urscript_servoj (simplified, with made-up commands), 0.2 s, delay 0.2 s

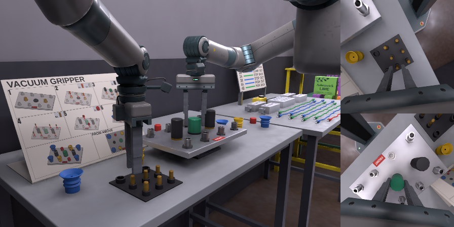R joints 65 13 -82 110 -113 100 145, 468 30 102, 0 0 -100, 78 62 0, 46. L joints 89 70 -123 131 66 -65 -45, 394 371 64, 0 0 -100, -93 37 0, 30. Torso joints 821. Base. Camera -118 797 340, 66 -72 -21, -74 -68 0
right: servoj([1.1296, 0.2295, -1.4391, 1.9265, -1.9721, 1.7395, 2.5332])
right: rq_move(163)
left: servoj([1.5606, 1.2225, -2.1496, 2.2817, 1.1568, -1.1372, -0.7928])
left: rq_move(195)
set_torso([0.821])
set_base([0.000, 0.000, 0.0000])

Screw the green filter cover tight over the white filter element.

right: servoj([1.1271, 0.2290, -1.4347, 1.9245, -1.9717, 1.7425, 2.5568])
right: rq_move(180)
left: servoj([1.5462, 1.2166, -2.1526, 2.2744, 1.1432, -1.1264, -0.7870])
